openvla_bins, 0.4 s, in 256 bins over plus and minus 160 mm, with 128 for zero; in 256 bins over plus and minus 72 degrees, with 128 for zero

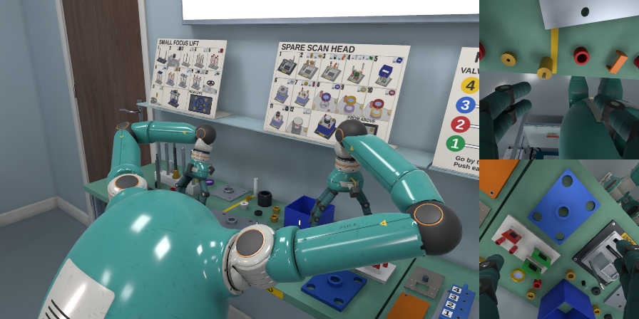R 266 157 939, 0 93 37, -100 2 -6, 126, tips 0 -75 146, 12 74 147, -12 74 147. L -166 145 1192, -23 97 6, 77 22 -60, 74, tips 0 50 146, 12 -41 147, -12 -41 147. Base. Camera 651, 0 -94 -34

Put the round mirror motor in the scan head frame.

147 168 84 127 128 127 255 128 128 128 128 128 128 128 128 128 111 143 138 124 127 131 99 128 119 128 128 135 128 128 135 128 128 128 128
